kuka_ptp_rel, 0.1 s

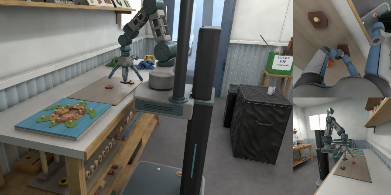R joints 84 -69 14 129 0 36 -115, 367 -244 879, 0 0 -100, -18 98 0, 5, tips 0 -11 155, 111 0 149, 0 12 155, -111 0 148. Torso joints 592. Base. Camera -183 1101 1309, 26 -89 -36, -96 -29 3

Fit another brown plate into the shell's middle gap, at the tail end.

PTP_REL {A1 -2.49, A2 -1.77, A3 -1.37, A4 1.55, A5 -0.05, A6 -0.33, A7 6.74}
GRIP(0.0)
SET_index({index_x -2.0, index_y 0.0, index_z 1.5})
SET_ring({ring_x 2.0, ring_y 0.0, ring_z 0.5})
